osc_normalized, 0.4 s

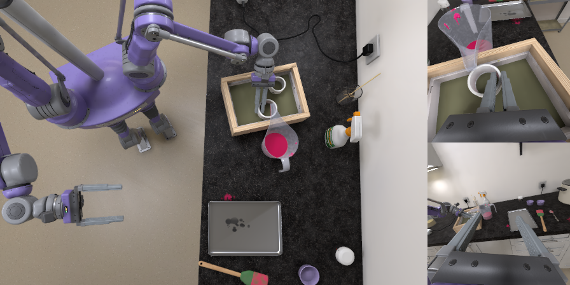R 426 -36 333, 39 90 -19, 85 -43 -30, 80. L 329 501 78, 68 -35 -64, -46 -89 0, 10. Camera 485 222 1147, -11 6 -99, 45 89 1

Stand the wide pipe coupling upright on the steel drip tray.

[0.000, 0.000, 0.000, 0.000, 0.000, 0.000, -1.00, -0.129, -0.037, 0.176, -0.001, 0.006, 0.008, 1.00]
